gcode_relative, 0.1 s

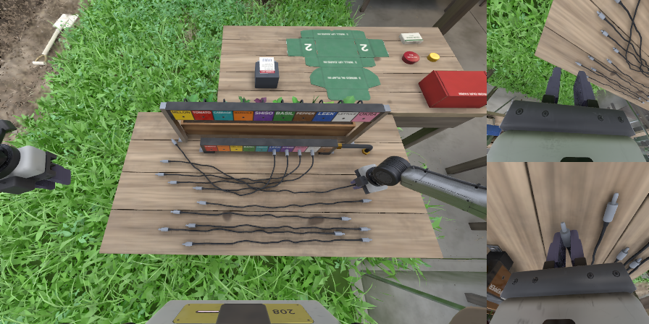R 390 -467 43, 0 0 -100, -97 -23 0, 12. L 330 451 333, 0 0 -100, 34 -94 0, 25. Base. Head 0 69. Camera 216 0 739, 36 0 -93, 0 -100 0

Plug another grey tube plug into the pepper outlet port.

T1 G91 G1 X7.6 Y2.2 Z0.2 A0.0 B0.0 C4.0 S0.2
